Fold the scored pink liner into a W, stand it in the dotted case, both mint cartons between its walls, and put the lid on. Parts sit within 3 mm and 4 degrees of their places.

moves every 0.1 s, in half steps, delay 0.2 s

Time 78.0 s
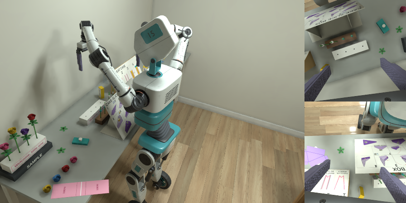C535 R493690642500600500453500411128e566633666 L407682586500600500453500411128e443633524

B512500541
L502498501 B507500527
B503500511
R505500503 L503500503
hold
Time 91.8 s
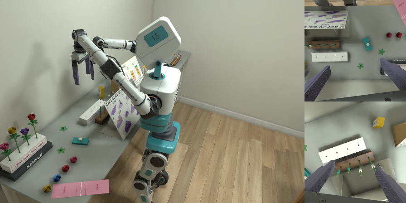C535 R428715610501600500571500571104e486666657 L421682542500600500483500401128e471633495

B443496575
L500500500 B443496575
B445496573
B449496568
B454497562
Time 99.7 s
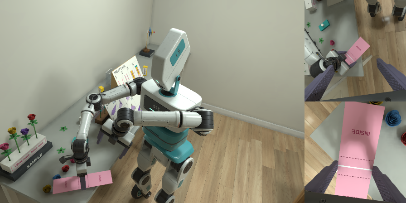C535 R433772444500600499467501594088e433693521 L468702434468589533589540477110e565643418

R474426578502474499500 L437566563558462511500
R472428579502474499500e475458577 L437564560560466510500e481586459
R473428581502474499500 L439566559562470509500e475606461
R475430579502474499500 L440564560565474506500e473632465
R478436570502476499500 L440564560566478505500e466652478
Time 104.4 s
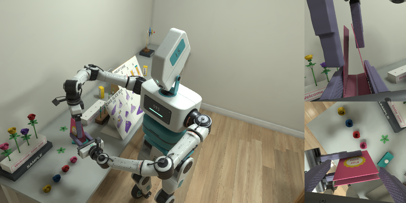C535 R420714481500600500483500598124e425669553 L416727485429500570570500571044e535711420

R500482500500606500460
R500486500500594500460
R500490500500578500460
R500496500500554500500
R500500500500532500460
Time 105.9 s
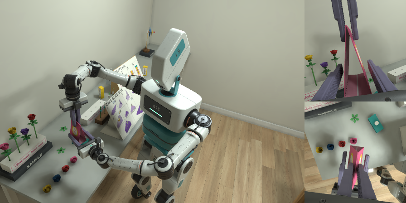C535 R420710481500600500570500571012e427663553 L416728485429500570570500571064e535711420

L500570500
L496564498501500502500
L482538483504500505500e480522533
L467510467508500507500
L467496470506500505500
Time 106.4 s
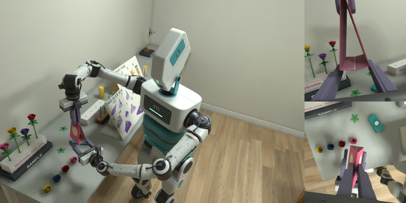C535 R420710481500600500570500571012e427663553 L414742484429498571571500571064e533721427

L477492480505500504500
L489480488
L496470495
L499468498
R500500500500500500494 L500472500
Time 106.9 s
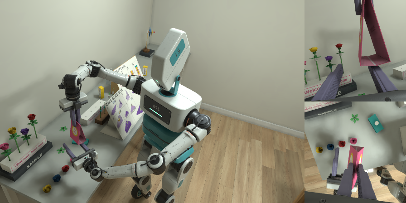C535 R420710481500600500570500571012e427663553 L409738478429493570571500571064e528720432

R500502500500500500494 L500478500
R500504500502500499494
hold
R500508500500502500500 L500500500
L500512500
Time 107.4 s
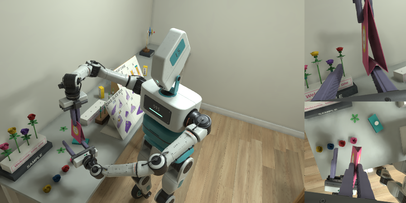C535 R420709481500600500570500572007e427663553 L409735478430493571571501570064e529718430

R498504501 L498522501
L497536500
L499540498
L500526500
hold
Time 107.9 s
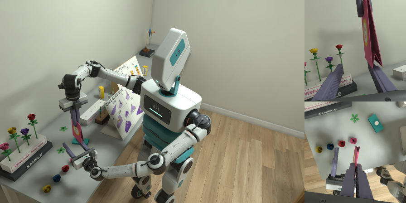C535 R420710481500600500570500571005e427663553 L409741478430493571571500571064e528721434

hold
R500500500500500500490
R500498500 L500500497
R500488500500502500500 L508502491
R500476500500506500500 L517506482
R496464505500510500500e510476500 L530510470
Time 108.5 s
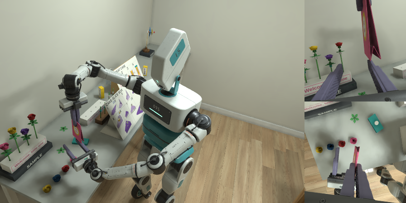C535 R420710481500600500571500571004e427663553 L409742478429493570571500571064e528722433

R488458517501514502500e514464509 L543510457
R478458534500518500500e515462526 L560510447
R467464550500522500500e512470539 L573508444
R455478567500524500500e509480551 L582504446
R446492578500524500500e505494559 L587498449e584488439
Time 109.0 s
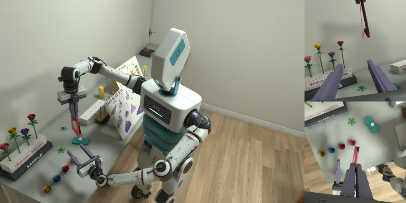C535 R415699488500600500581500559004e430655558 L424745466429493570570500571064e542723421

R443500583500522500500 L594492452
R441502585501522502500 L596488455
R441502585503522500500 L597488456
R442502586503524500500 L597490456
R441502585501524502500 L596488455e586474475
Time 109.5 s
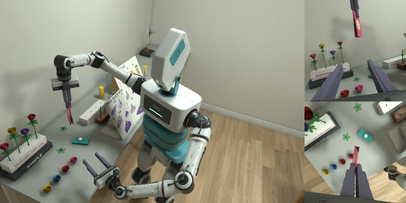C535 R401698508500600499591500542004e430657573 L446743454429494570570500571064e567720407

R441502585501522502500 L596488455e583470480
R443502583501522502500 L596488455
R444502582501522502500 L598490454
R450502573500520500500 L596490455
R460502560500516500500 L595490456
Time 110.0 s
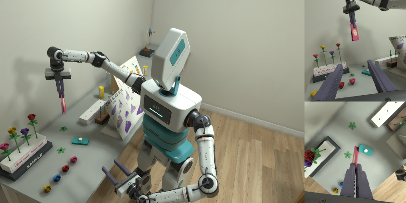C535 R383699533500600500598500519004e431662583 L476740441429494570570500571064e592713402

R471500542503512500500 L584490462e561472504
R482500526501508502500 L570492467
R491500512 L549494475
L532496486
L515498494
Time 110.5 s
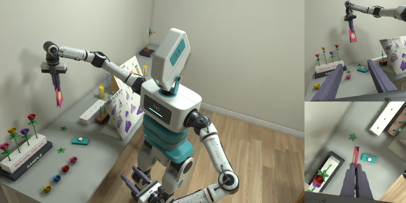C535 R377699543500600500600500510004e431663585 L496738432429493570570500571064e608707404

L503500498
hold
hold
B499500501
B493500506
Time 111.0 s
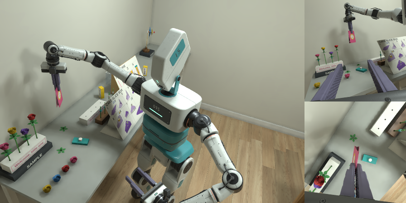C535 R376699543500600500600500510004e431663585 L499737431429493570571500571064e610707404

R500500500 B483500517
B471499529
R504496499 L506498501 B459499540
B450498550
B443497557
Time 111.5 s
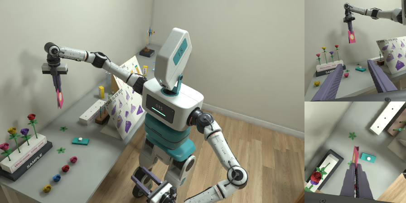C535 R382699538500600500599500516004e435663583 L511737434425493566566500575064e627707418

R500500500 L503500501 B439496561
B437496563
B437496564
B440497561
B445497555
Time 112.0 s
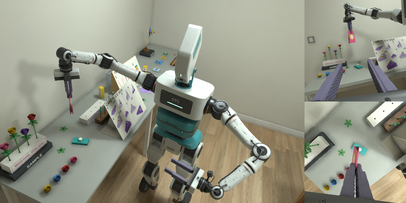C535 R404699525500600500593500538004e445663581 L554737453412493547547500588064e671707465

L498500499 B453498548
L496500499 B462498539
R498502498 B472499528
R498502500 B484500516
R496502503 L496500499 B494500503
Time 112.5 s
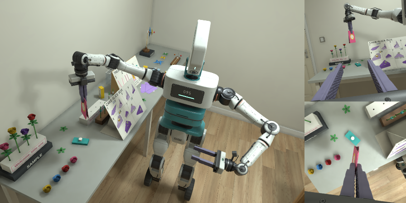C535 R424699519500600500584500554004e453663581 L585737475405493530530500595064e696707505

B494500490
B485500477
B473501464
R501496508 L501498506 B464502452
R499498506 B457502442
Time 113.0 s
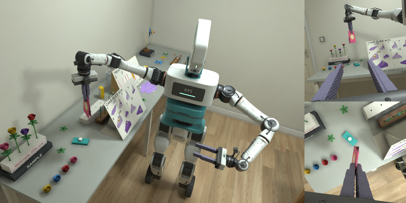C535 R424699530500600500586500552004e456663595 L583738481406493533533500594064e693707506

L498500501 B452503434
B448503429
R503498503 B446504427
B446504426
B448504428
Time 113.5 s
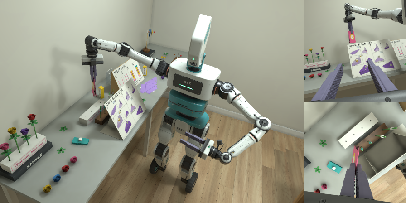C535 R425699595500600499595500530004e473663653 L568737509417493555555500584064e680707506

B452503434
B458502441
B465502450
R497500497 B473501462
R498500494 L500502497 B482500475
